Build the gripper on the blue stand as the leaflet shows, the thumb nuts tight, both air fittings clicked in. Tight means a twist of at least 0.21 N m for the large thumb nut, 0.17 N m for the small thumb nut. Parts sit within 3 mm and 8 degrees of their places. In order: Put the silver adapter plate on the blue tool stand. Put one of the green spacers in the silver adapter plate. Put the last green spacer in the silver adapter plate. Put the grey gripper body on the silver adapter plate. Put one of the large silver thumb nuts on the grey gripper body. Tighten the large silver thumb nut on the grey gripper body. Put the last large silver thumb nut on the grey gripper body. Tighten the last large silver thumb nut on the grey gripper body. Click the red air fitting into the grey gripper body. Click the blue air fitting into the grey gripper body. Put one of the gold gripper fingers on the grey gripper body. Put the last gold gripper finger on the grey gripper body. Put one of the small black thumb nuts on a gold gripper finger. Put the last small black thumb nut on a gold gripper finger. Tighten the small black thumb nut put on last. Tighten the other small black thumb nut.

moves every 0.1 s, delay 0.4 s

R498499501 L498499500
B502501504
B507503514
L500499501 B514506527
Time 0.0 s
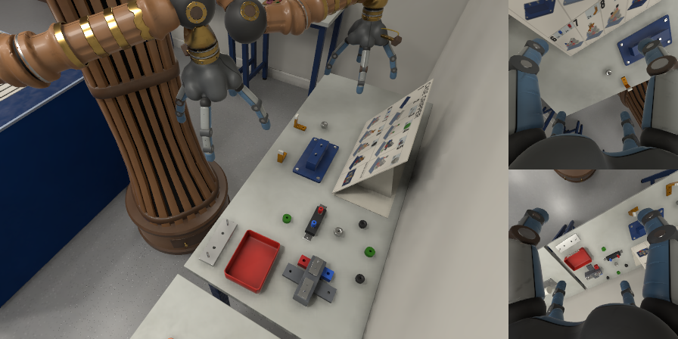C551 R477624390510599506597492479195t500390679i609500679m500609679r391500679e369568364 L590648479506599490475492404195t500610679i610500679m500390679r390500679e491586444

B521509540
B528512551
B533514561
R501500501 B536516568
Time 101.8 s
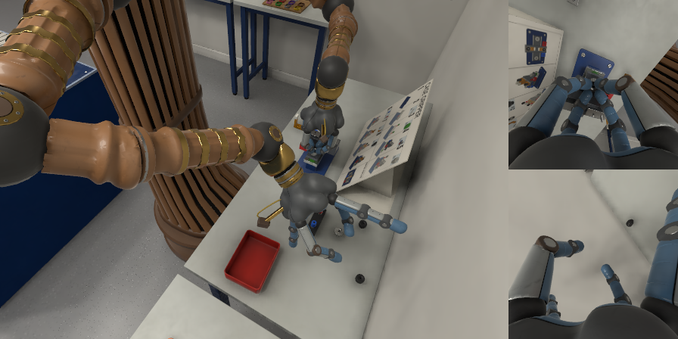C551 R544652322561561450556512582055t500462679i646500658m500537679r354500658e425557310 L549681421500600500410500456014t500517679i516500679m499483679r483501679e573606522

L499504502500551501500e508479494
L499504502500551500500e507480493
L499504502500551500500r501498500e506480492
L499504501500552500500i502501501m501500500e505481491
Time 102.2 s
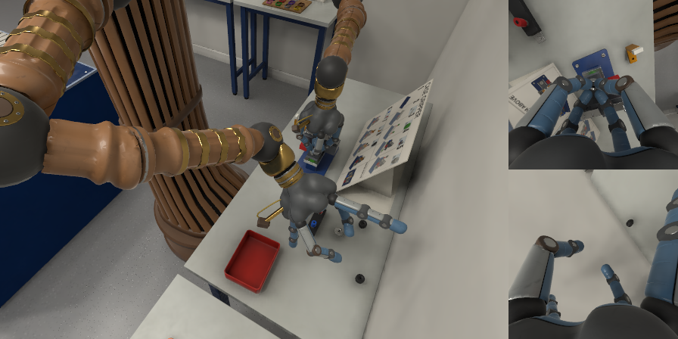C551 R544653322561561450556512582055t500462679i646500658m500537679r354500658e425557310 L549681421501600500405501532014t500517679i516500679m499483679r483501679e578595520

L499504501501552500500e504483490
L499504502501551500500t500500499i503500501e504481490
L499504502500551500500e503482491
L499504502500551500500r500498501e503483492
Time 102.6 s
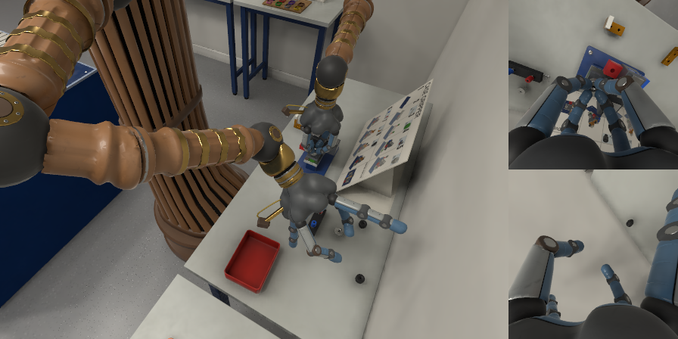C551 R544652322561561450556512582055t500462679i646500658m500537679r354500658e424557310 L549681421500600500453500588014t500517679i516500678m500483679r483501679e581585517

L499503502500550500500i502500502e502485491
L499503502500549500500t500500501
L498504502500549500500
L498504502500549500500e501486491
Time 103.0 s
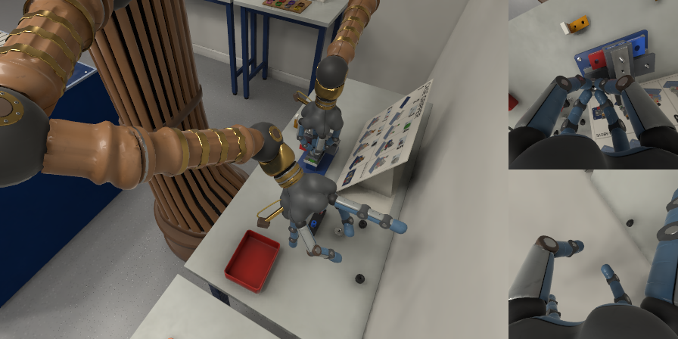C551 R544652322561561450556512582055t500462679i646500658m500537679r354500658e424557310 L549681421500600500527500596014t500517678i517500678m500483679r484500678e582577514

L499504502501549500500e500486488
L499504502501549500500r499497500e500488490
L499504502500549500500e500489492
L499504502500549500500i502501502m499500500e500490493
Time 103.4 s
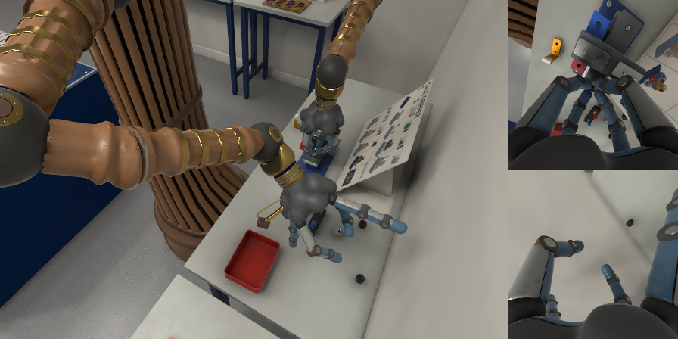C551 R544652322561561450556512582055t500462679i646500658m500537679r354500658e424557310 L549681421500600500584500554014t500517679i517500679m500483679r484501679e583570511

L499504502500549500500e499491491
L499504502500549500500r499499501e499492492
L499504501499549500500e499492493
L499504501499549501500i503502502r499500501e499494494
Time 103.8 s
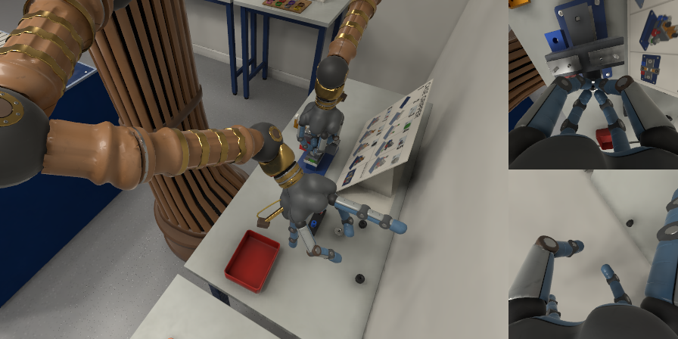C551 R544652322561561450556512582055t500462679i646500658m500537679r354500658e424557310 L549681421500600500599500485014t500517679i517499679m500483679r484499679e583564508

L499504501500549501500e499495494
L499504502500549500500e499494494
L499504502499549500500m501500500r499501500e499492494
L499504502500548500500t500501500i504503501e498494492
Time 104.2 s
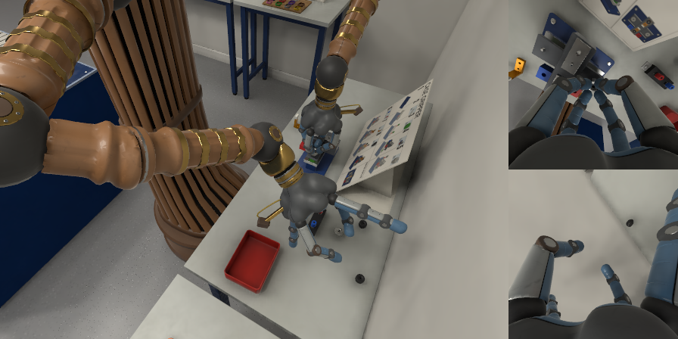C551 R544652322561561450556512582055t500462679i646500658m500537679r354500658e425557310 L549681421500600500564500423014t500517679i516499679m500483679r483498679e583559505

L499500501500534500500i504503502e499495495
L499496501500515501500
L499494502500490501500i502502501r500501500e503515513
L499495502499467500500t500499500i498499499e503524516
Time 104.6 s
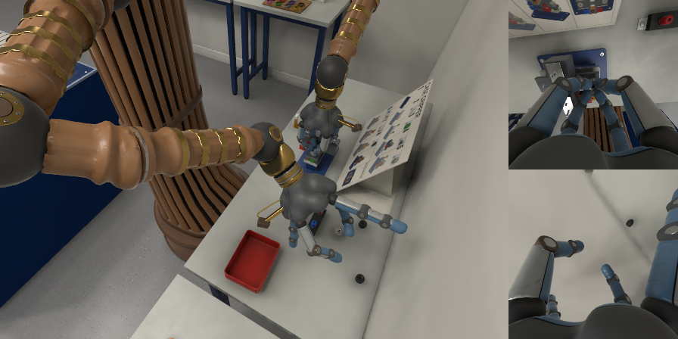C551 R544652322561561450556512582055t500462679i646500658m500537679r354500658e424557310 L549681421500600500506500400014t500517679i516499679m500483679r483499679e583555503

L499498502499455500500
L500499501500452500500
L499501501500452500500e500513504
L499500501500452500500i499499499
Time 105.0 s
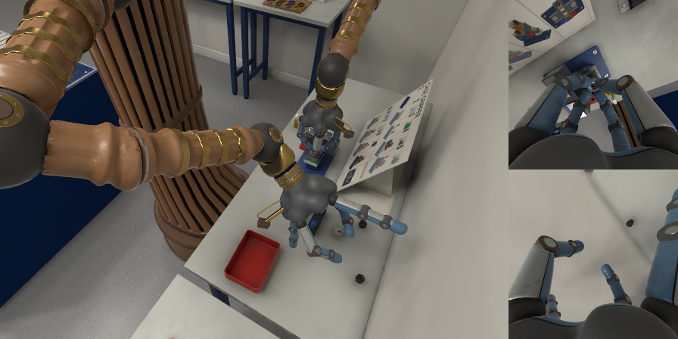C551 R544653322561561450556512582055t500462679i646500658m500537679r354500658e424557310 L548680421500600500490500400015t500518679i520502680m501483679r483500679e583559506

L499499501500452500500
L500499502500453500500e499514504
L499500502500453500500
L500500502500452500500e499512504
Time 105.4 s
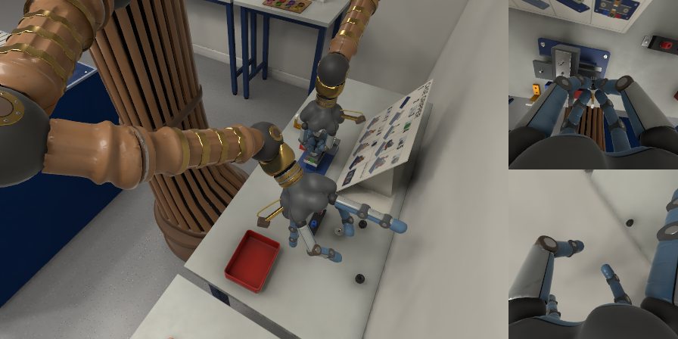C551 R544652322561561450556512582055t500462679i646500658m500537679r354500658e424557310 L548679421500600500558500419014t500517679i518501680m501483679r483500679e584564509

L499500501500452500500
L500499501500453500500
L499500501500453500500e498516505
L499500501500452500500
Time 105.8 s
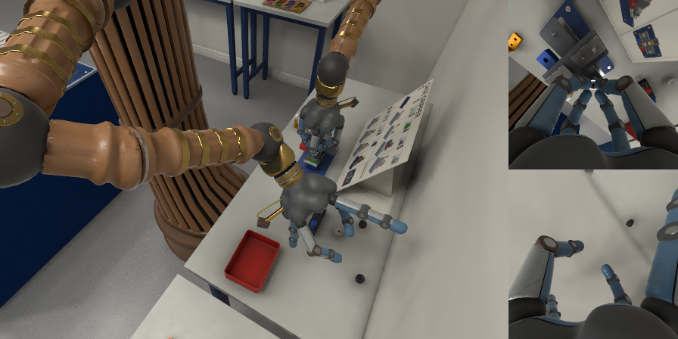C551 R544652322561561450556512582055t500462679i646500658m500537679r354500658e424557310 L548679421500600500598500478014t500517679i517500679m501483679r483500679e583570512

L499500501500451500500e497517504
L500499501500451500500
L499499502500466500500m499500500
L499500502500486500500
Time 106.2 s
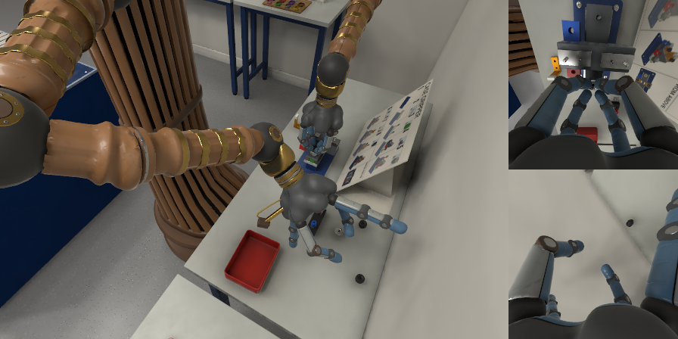C551 R544652322561561450556512582055t500462679i646500658m500537679r354500658e424557310 L548679421500600500588500548014t500517679i517500679m501483679r483500679e583577515

hold
hold
L500499501500479500500e498506500
L500499501500458500500
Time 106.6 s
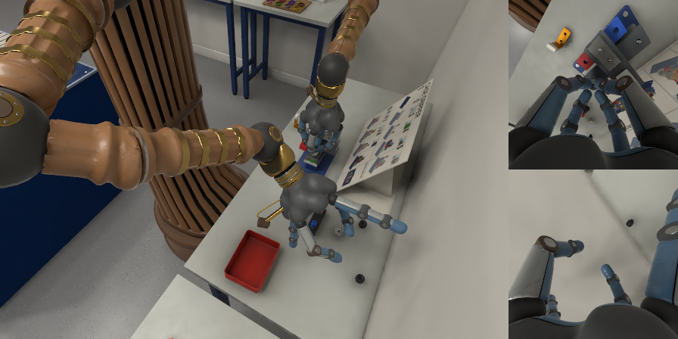C551 R544652322561561450556512582055t500462679i646500658m500537679r354500658e424557310 L548679421500600500547500588014t500517679i517500679m500483679r483500679e582583517

L499500501500451500500e495520505
L499500502500450500500
L499499502500450500500e493521505
L499499501500450500500
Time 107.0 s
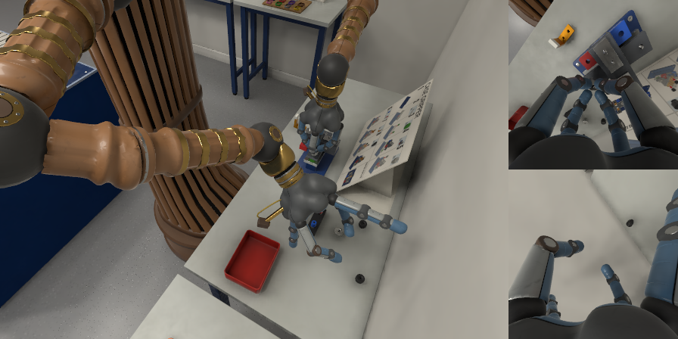C551 R544652322561561450556512582055t500462679i646500658m500537679r354500658e424557310 L549679421500600500526500597014t500517679i517500679m500483679r483500679e581586518

L500500501500450499500e491523503
L500500501500450499500
L499500501500451500500e490523503
L499500502500451500500
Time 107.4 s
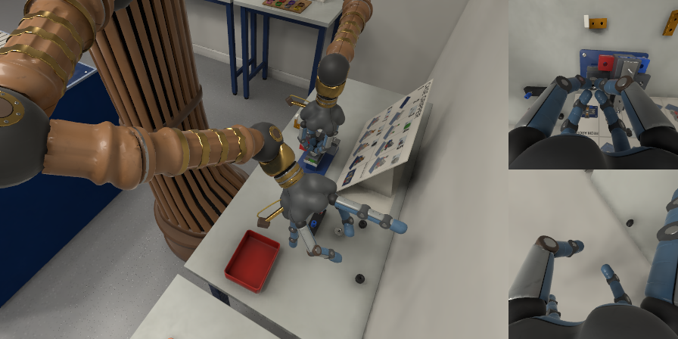C551 R545652322561561450556512582055t500462679i646500658m500537679r354500658e424557310 L548679421499600500453499588014t500517679i517500679m500483679r483500679e578595520

L499499502500450499500e488523503
L499499501500449499500
L500500501500448500500e485526501
L500500501499448500500
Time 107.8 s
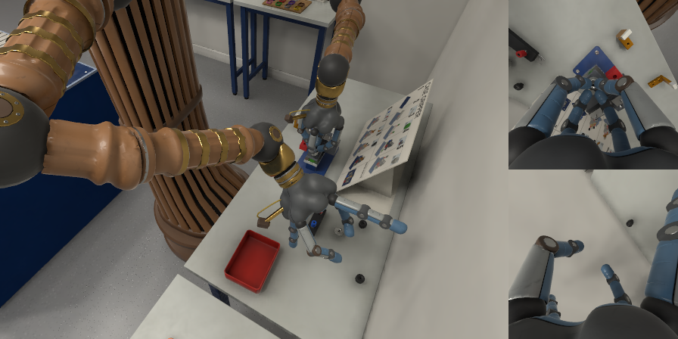C551 R544652322561561450556512582055t500462679i646500658m500537679r354500658e424557310 L548679421499600500405499532014t500517679i517500679m500483679r483500679e573606522

L500500501500450499500e483525500
L499504502500466499500
L499508502500488499500
L499507501500515499500
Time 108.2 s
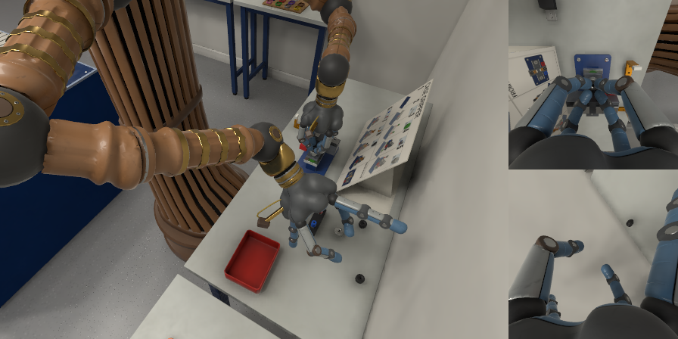C551 R544653322561561450556512582055t500462679i646500658m500537679r354500658e424557310 L548679421499600500406499465014t500517679i517500679m500483679r483500679e568614523

L499503501500539500500e516478498
L499503501500551500500m501500500
L499503501500554500500t500501500e518472496
L499503501500554500500i500502501m502500500r501499500
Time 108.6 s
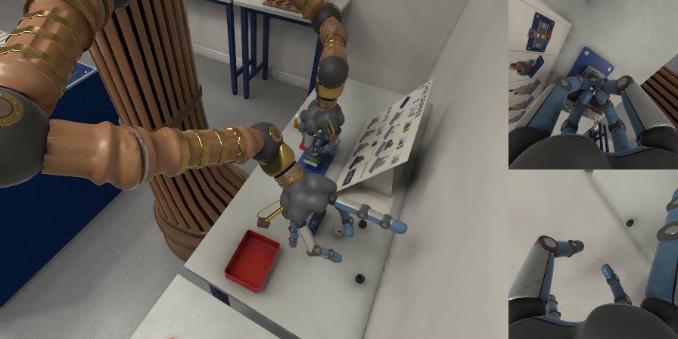C551 R544652322561561450556512582055t500462679i646500658m500537679r354500658e424557310 L548681421500600500433500426014t500516679i517500678m499483679r483500679e563621524

L499503501500554500500e515472495
L499503501500553501500i501502501
L499504502500552501500i501502501e512475494
L499504502500551500500r502498500e511475493
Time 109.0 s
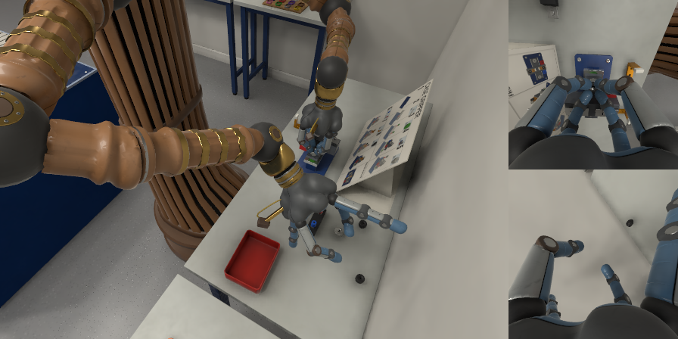C551 R545653322561561450556512582055t500462679i646500658m500537679r354500658e425557310 L549681421501600500400501490014t500516679i517499678m499483679r483501679e571609523

L499503502500551500500e509477492
L499504502501551500500m499500501
L499504502501551500500i502503502e507479492
L499504502500551501500t500500501i502503501m499500500r502497499e506479492
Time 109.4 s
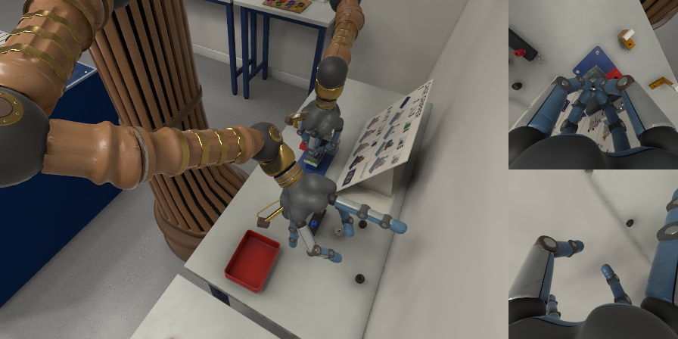C551 R544653322561561450556512582055t500462679i646500658m500537679r354500658e424557310 L549681421500600500422500563014t500517679i516499678m501483679r482501679e577597521

L499504502500551501500e505481492
L499504502500551500500i502503501e504482491
L499504502500552500500e504481490
L499504502500551500500
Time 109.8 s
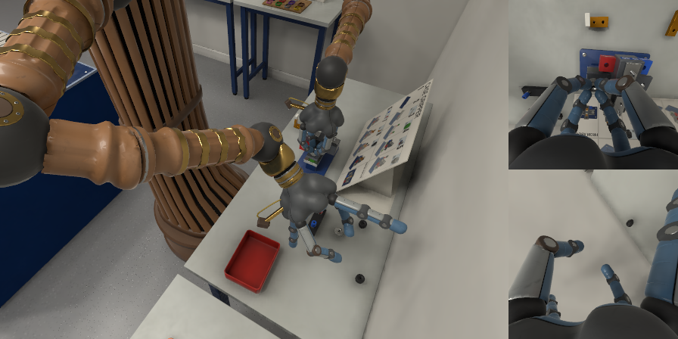C551 R544652322561561450556512582055t500462679i646500658m500537679r354500658e424557310 L548681421500600500487500599014t500517679i516499679m500483679r483501679e580587518

L499504502500550500500t500501500
L499504502500550500500e502485491
L499504502500549500500e502483491
L499504502500549500500i502503502e501486491
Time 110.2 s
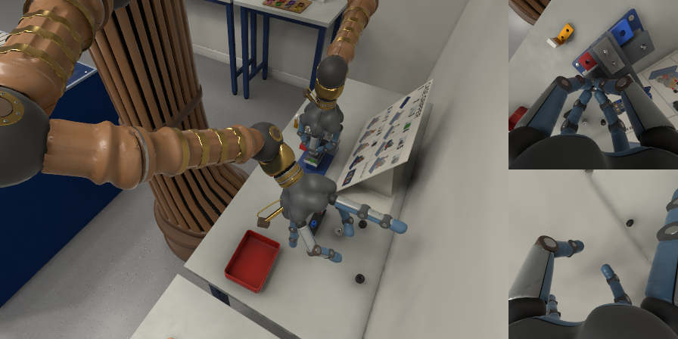C551 R544653322561561450556512582055t500462679i646500658m500537679r354500658e424557310 L548681421500600500559500581014t500517679i517500679m500483679r483500679e582579515

L500504502500549500500e501488493
L500504502499549500500e500490492
L500504501499549500500e500490493
L499504501500549500500e500490493
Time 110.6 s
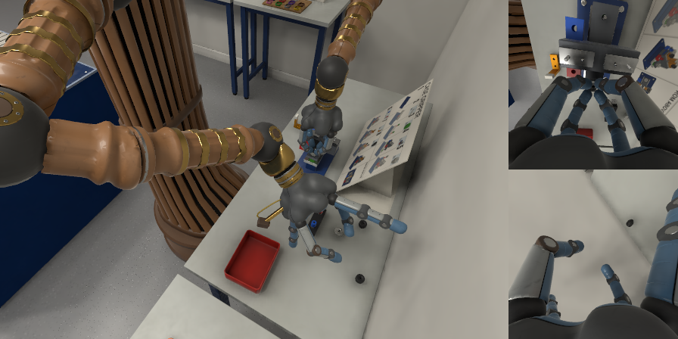C551 R544652322561561450556512582055t500462679i646500658m500537679r354500658e425557310 L548681421500600500598500521015t500517679i517500679m500483679r484499679e583571511

L499504501500549500500r500500501e500490493
L499504501499549500500e500489494
L499504501499549500500r500501500e499491492
L499504501500549500500i503503501r499501500e499494493
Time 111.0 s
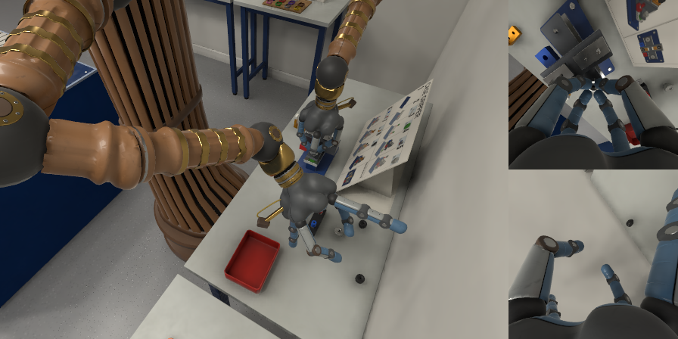C551 R544652322561561450556512582055t500462679i646500658m500537679r354500658e425557310 L548681421500600500587500451015t500517679i516500679m500483679r484499679e583565508

L499504501500548501500r499502500e499495494
L499504501500548501500e499494494
L499504501499535501500r498502501e499496495
L499504501499515500500t500499500i503504502e500500499
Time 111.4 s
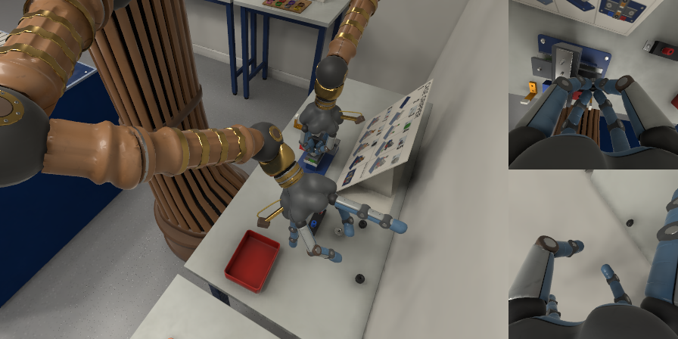C551 R544652322561561450556512582055t500462679i646500658m500537679r354500658e425557310 L548681421501600500532500405015t500517679i517500679m500483679r484498679e583560505

Lm501500500r498503501
hold
hold
L499500501t500500499
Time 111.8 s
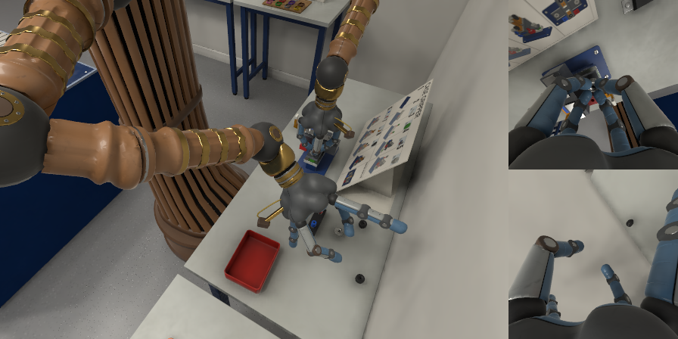C551 R544652322561561450556512582055t500462679i646500658m500537679r354500658e424557310 L549681421500600500476500403015t500517679i517499678m499483679r484499678e583557504

L499495501500500501500i503505502
L499494501500486501500
L499496502500467500500i499498499r500499500e500505502
L499499502500456500500t500500501i498496499e500508502
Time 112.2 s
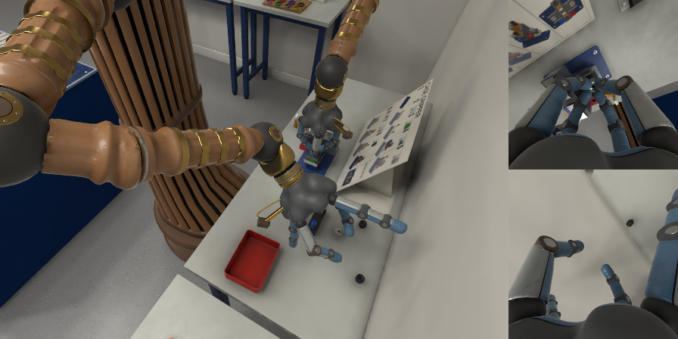C551 R544652322561561450556512582055t500462679i646500658m500537679r354500658e424557310 L549681421500600500476500403014t500516679i518501679m500483679r483500679e583557504

L500499501500453500500
L499500502500452500500e500514504
L499499501500452500500
L499499501500452500500e500511504
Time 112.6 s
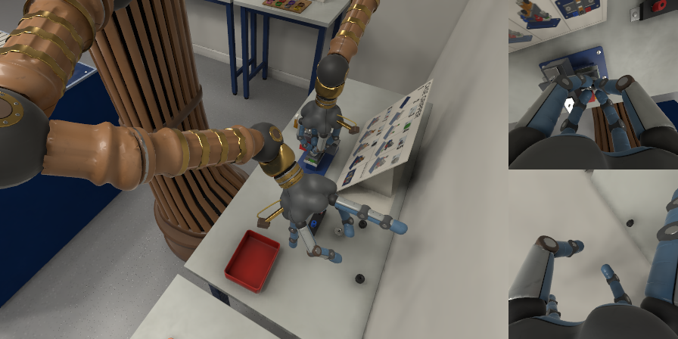C551 R544652322561561450556512582055t500462679i646500658m500537679r354500658e424556310 L548680421500600500517500401014t500517678i518502680m500483679r483501679e583558505

L500500502500452500500
L500500502500453500500e500511505
L499500501500453500500
L499499501500453500500
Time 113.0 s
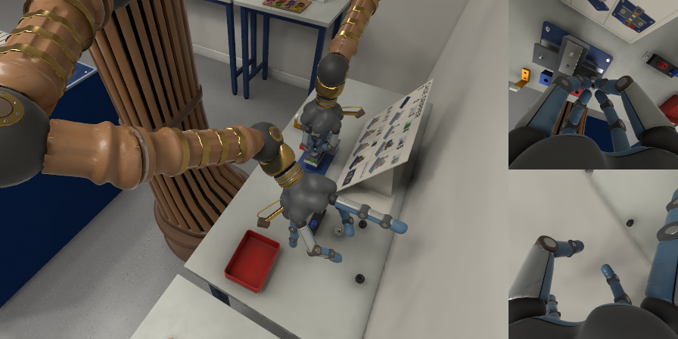C551 R544652322561561450556512582055t500462679i646500658m500537679r354500658e424557310 L548680421499600500578501438014t500517679i517500679m500483679r483500679e583563508

L500499501500452500500e499514505
L499500501500452500500
L499500501500453500500
L499500502500453500500e498515505
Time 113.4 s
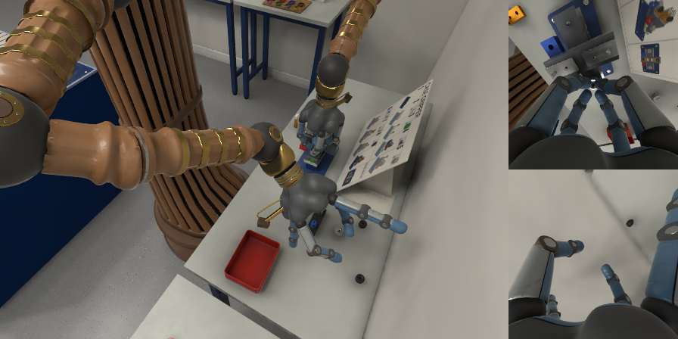C551 R544652322561561450556512582055t500462679i646500658m500537679r354500658e424557310 L548680421499600500600501505014t500517679i517500679m500483679r483500679e583569511

L500499502500452500500
L499500501500451500500
L500500501500451500500e496519504
L499500502500451500500
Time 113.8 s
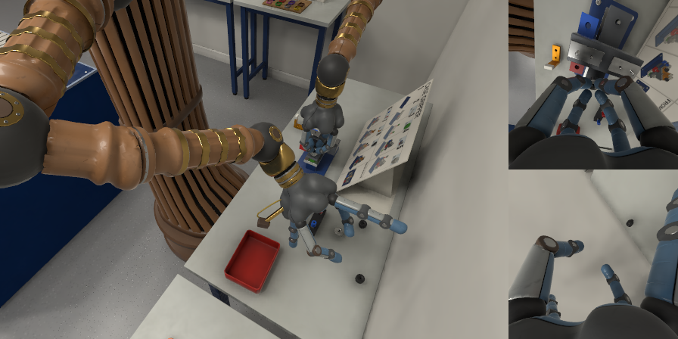C551 R544652322561561450556512582055t500462679i646500658m500537679r354500658e424557310 L548680421499600500572500570014t500517679i517500679m500483679r483500679e583575514

L499499501500450500500e496517505
L499500501500450500500
L500500501500451500500
L500500502500451500500e493521504
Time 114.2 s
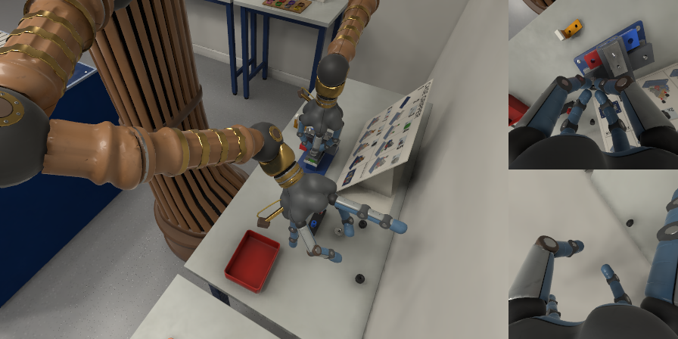C551 R544652322561561450556512582055t500462679i646500658m500537679r354500658e424557310 L548680421500600500506500600014t500517679i517500679m500483679r483500679e581583517

L499499502500450500500
L499499501500450500500e492521503
L499500501500450500500
L500500502500450499500e490523503
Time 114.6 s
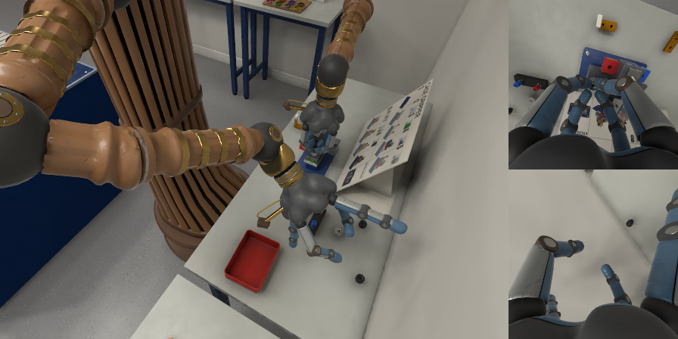C551 R544652322561561450556512582055t500462679i646500658m500537679r354500658e424557310 L548680421499600500436500577014t500517679i517500679m500483679r483500679e579592520

L500499502500450499500
L499499501500449500500e488524502
L499500501500448500500
L500500501500448499500e485526501
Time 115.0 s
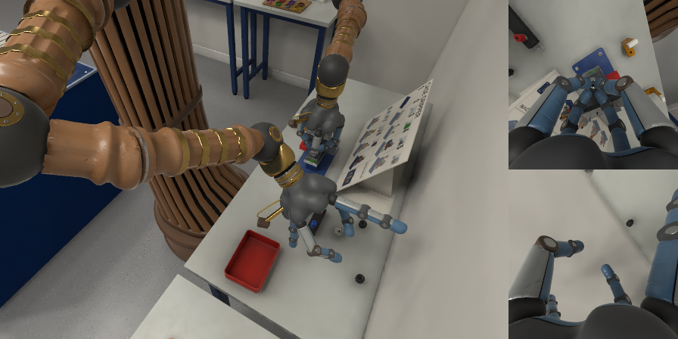C551 R544653322561561450556512582055t500462679i646500658m500537679r354500658e424557310 L548680421500600500401500511014t500517679i517500679m500483679r483500679e575602522

L499500501500458499500
L499500501500479500500
L499499502500494500500
L500499502
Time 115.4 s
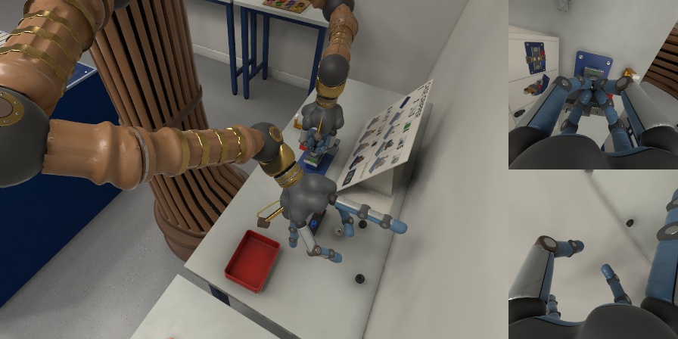C551 R544652322561561450556512582055t500462679i646500658m500537679r354500658e424557310 L548680421499600500422500438014t500517679i517500679m500483679r483500679e569614523

hold
L500503501
L499509501e500500499
L499511501499511500500e503496499
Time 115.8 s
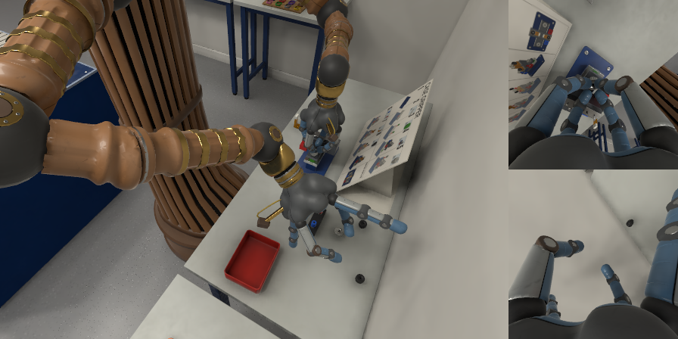C551 R544652322561561450556512582055t500462679i646500658m500537679r354500658e424557310 L548680421499600500436500423014t500517679i517500679m500483679r483500679e567617524

L499508501500531500500e509485498
L499509501500547500500t500501500r501499500e513478496
L499509501500552500500e514476496
L499510502500553500500i500501500e513477495
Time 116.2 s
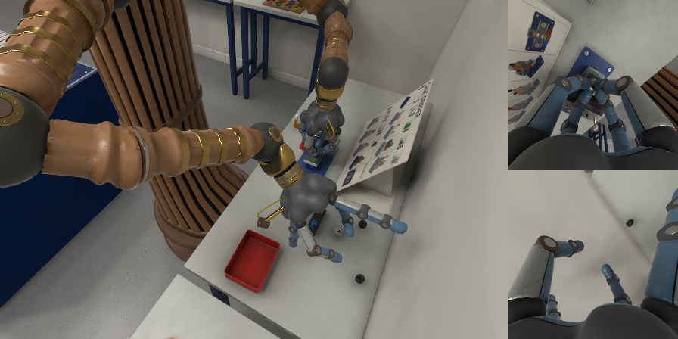C551 R544652322561561450556512582055t500462679i646500658m500537679r354500658e424557310 L548681421500600500431500428014t500516679i517499679m500483679r482501679e567616524

L499510502500552500500e511478495
L499511502500551501500m500500501e509480494
L499511502500551501500i499501500e508481493
L499512502500551501500e507482492
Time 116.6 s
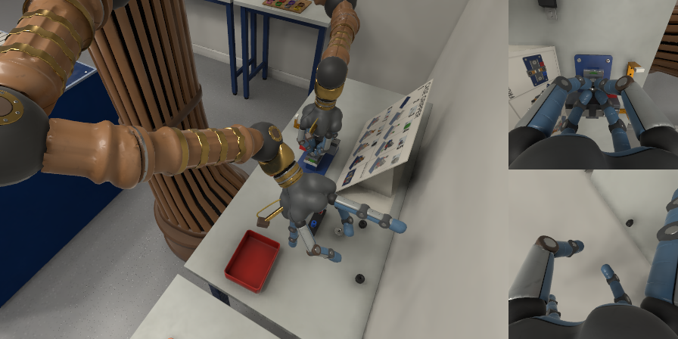C551 R544653322561561450556512582055t500462679i646500658m500537679r354500658e425557310 L549681421501600500400501493014t500517679i517500679m500483678r482501679e574604522

L499512502500551500500r502497500e506483492
L498513502500551500500r502497501e505484491
L499514502501550501500m500499502e504485491
L499514502501550501500r502496501e503486490
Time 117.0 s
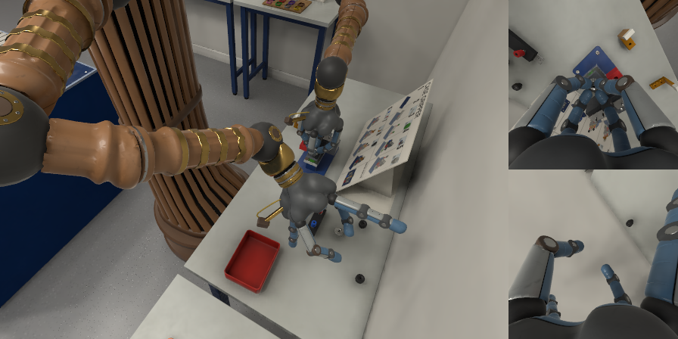C551 R544652322561561450556512582055t500462679i646500658m500537679r354500658e425557310 L549681421500600500423500564013t500517679i517500679m500484678r482501678e578594520

L499515502500551500500e502488491
L498516503500551500500i498499500e502489492
L499516503501551501500m499497501r501495500e501491490
L499517503501550501500e500493489
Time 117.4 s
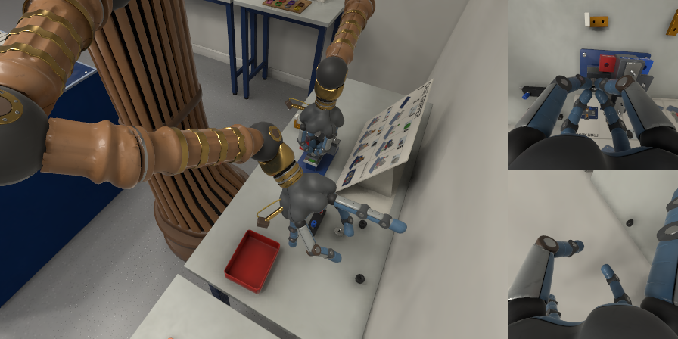C551 R544652322561561450556512582055t500462679i646500658m500537679r354500658e425557310 L549681421500600500478500598013t500517679i518501679m500484678r483502679e581586517

L499518503501550500500r501494500e500492489
L499518502500550500500i498499500m499497502e500492490
L499518502500549500500r501493501e499495489
L499518502500549500500i497499501e499496490
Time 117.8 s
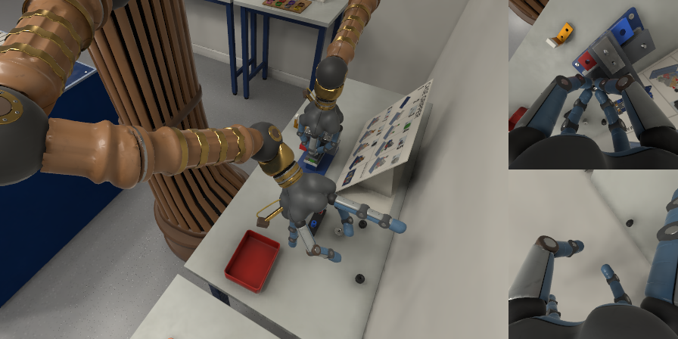C551 R544652322561561450556512582055t500462679i646500658m500537679r354500658e425557310 L548681421500600500551500586013t500517679i518501679m501484678r483502679e582577514

L500518502501549500500m500496503r501492501e499496490
L499518502501548500500i497503501m502496503r500491501e498497488
L499519502500548500500i498505501e498499490
L499519503500549500500i498505500m505496502r498490501e498499490
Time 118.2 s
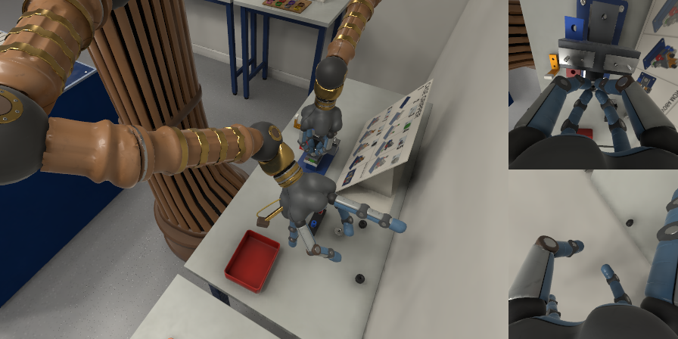C551 R544652322561561450556512582055t500462679i646500658m500537679r354500658e425557310 L548682421500600500596500529013t500517679i518498678m499484678r484503679e583570510

L499519503500549500500t500500501r497489502e498499490
L499518504500549500500i497509501m507496503r496487502e498500491
L499518504500549500500i497512501r495486503e498499491
L500517504499549500500i497516501r494486503e498500492
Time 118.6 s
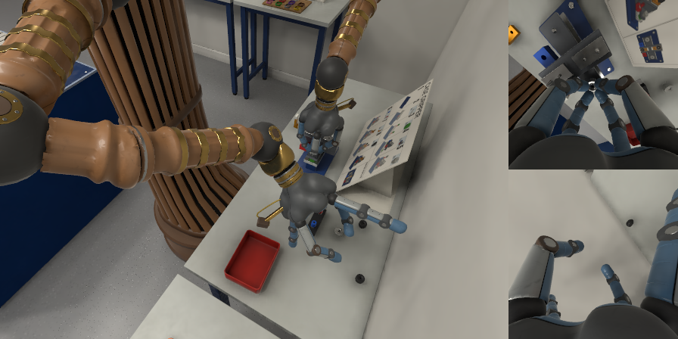C551 R544652322561561450556512582055t500462679i646500658m500537679r354500658e425557310 L548682421500600500587500451014t500517679i517491679m495484679r486504678e583562506

L501517504499549500500t500499499i498519500m513494503r493486503e498500492
L502517504499549500500i499522501m515494504r492485504e497495488
L502515502499543500500t500497498i502524502m512495503r494490503e497494488
L500513500499526500500t500493497i506526505m513498501r499501501e498500492
